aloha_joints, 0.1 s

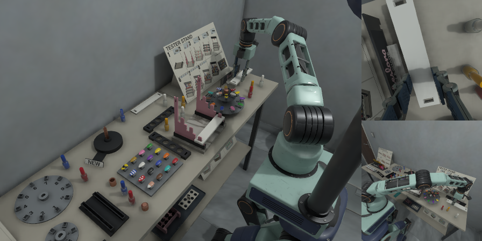R joints 59 67 25 46 -22 69 48, 483 -520 59, 5 -1 -100, -100 -1 -5, 39. Torso joints 314. Base. Camera -26 653 796, 47 -60 -65, -79 -61 0
[1.029, 1.163, 0.428, 0.804, -0.387, 1.199, 0.844, 0.28, 0.314, 0.000, 0.000, 0.000]

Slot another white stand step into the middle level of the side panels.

[1.028, 1.156, 0.428, 0.801, -0.385, 1.208, 0.844, 0.22, 0.314, 0.000, 0.000, 0.000]
